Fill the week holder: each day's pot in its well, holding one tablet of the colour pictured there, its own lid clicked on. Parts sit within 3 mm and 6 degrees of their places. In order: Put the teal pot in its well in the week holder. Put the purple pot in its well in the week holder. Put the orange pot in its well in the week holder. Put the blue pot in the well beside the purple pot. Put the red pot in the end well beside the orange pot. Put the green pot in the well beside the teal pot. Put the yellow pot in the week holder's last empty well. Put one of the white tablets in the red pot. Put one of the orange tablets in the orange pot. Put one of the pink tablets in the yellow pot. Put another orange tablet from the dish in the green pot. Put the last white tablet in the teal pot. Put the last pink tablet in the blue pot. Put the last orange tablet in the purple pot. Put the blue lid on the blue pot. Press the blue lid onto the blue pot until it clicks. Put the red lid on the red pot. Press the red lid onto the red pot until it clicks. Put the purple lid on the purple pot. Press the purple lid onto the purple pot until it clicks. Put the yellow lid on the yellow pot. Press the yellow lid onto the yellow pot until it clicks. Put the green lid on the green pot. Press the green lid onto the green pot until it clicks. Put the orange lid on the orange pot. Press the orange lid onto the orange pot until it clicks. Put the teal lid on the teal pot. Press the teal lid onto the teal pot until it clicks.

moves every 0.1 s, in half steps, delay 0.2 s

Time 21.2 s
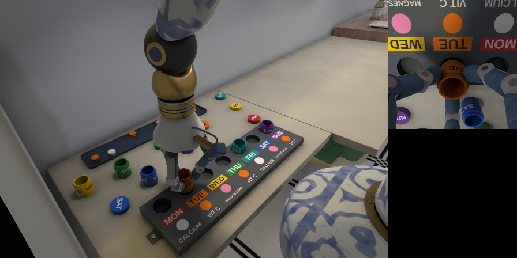C534 R489588332500600500402500478029t500478646i520511646m481511646e533461308

R502520499t500509496i488494495m511492495
R500516500t500503499i496498499m504498499
R500508500t500499500i501500500m500501500
Rt500499500i501500500m499501500
Rt500498500i502501500
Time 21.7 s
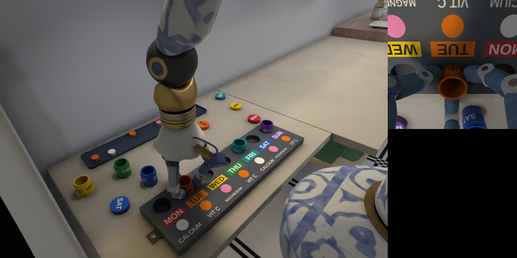C534 R489593332500600500402500478032t500477646i521512646m479512647e529463310

R500502500t500498500i502501500m499501500
Rt500497500i503502500m497502500
Ri502501500
Rt500497500
R500496500i501501500
R500484500
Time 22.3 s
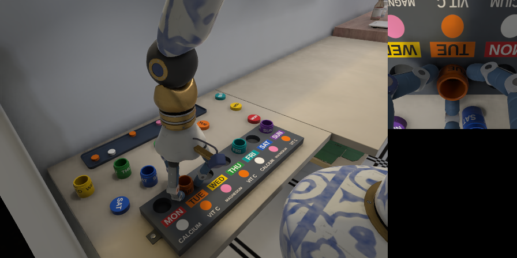C534 R489593332500600500402500478038t500473646i524514646m477513647e529463310

R500470500t500497500i503502500m498502500e515488483
R493456504
R482452509m498501500
R461466520
R443484529
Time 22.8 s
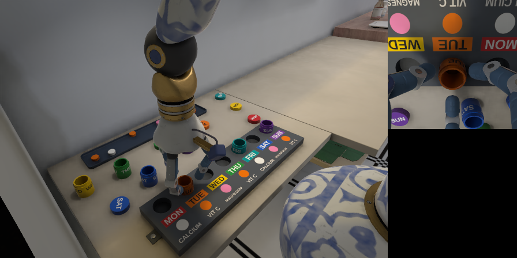C534 R488587332500600500402500478044t500470646i526515646m474515647e532461308

R431500534
R431510534
R446514527
R464512518
R482506509501498502500
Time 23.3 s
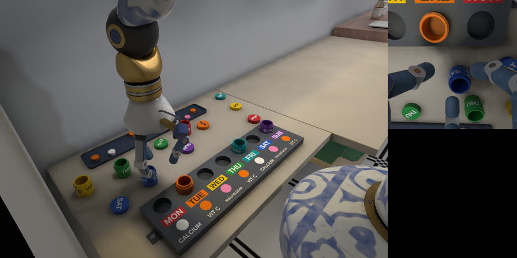C534 R473584339500600500402500478046t500469646i527516646m473515647e526465310

R494502501
hold
hold
R500514500
R500526500
